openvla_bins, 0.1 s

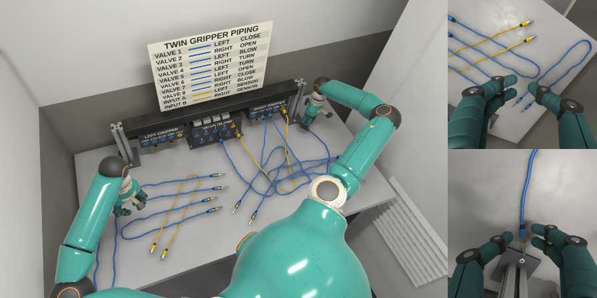R 380 -112 1420, -2 58 81, -65 61 -45, 26, tips 0 -22 146, 12 21 146, -12 21 147. L -288 186 996, -3 58 82, -69 58 -43, 15, tips 0 17 146, 12 -16 146, -12 -15 147. Base. Camera 1128, 2 -58 -82

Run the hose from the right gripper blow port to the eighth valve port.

128 128 128 128 128 128 52 128 128 128 128 128 128 128 128 128 128 128 128 128 128 128 31 128 128 128 128 128 128 128 128 128 128 128 128
